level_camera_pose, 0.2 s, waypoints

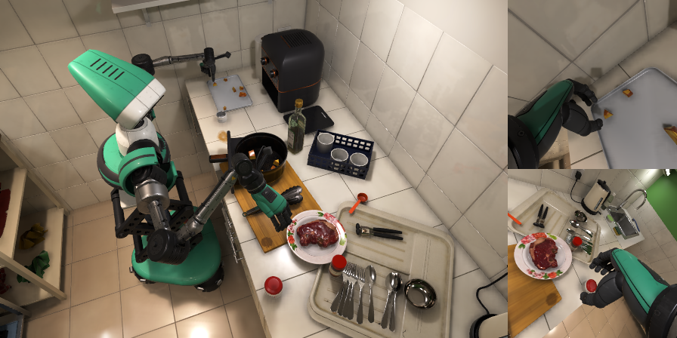R 35 860 514, -1 100 0, 81 0 -58, 54, tips 15 12 124, 21 81 126, 4 81 126, -12 82 122, -27 84 109. L -277 1061 1560, -1 100 0, 32 0 -95, 36, tips 15 -21 125, 24 -72 125, 6 -72 125, -10 -40 66, -21 -39 59. Base. Camera 1123, -3 77 63, 100 4 0
R509715378499600500581500442054t500500500i500500500m500500500r500500500l500500500 L431765640499600500532500405036t500500500i500500500m500500500r500500500l500500500 B500500500

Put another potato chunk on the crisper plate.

R509715379 L432772641499600500532500405036l501500499
